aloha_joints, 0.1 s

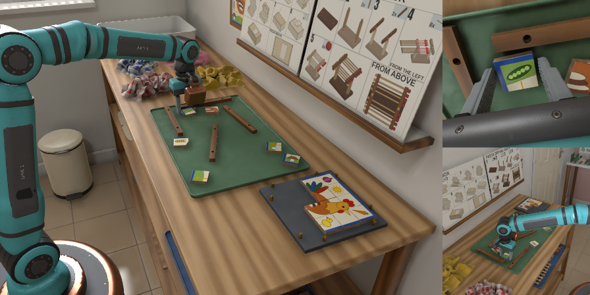R joints -9 7 100 0 73 110, 708 103 23, 0 0 -100, 98 -20 0, 56. Camera 69 -945 646, 51 67 -55, 80 -61 0
[-0.158, 0.118, 1.748, -0.004, 1.276, 1.927, 0.51]

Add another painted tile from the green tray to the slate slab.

[-0.158, 0.118, 1.751, -0.004, 1.272, 1.927, 0.51]
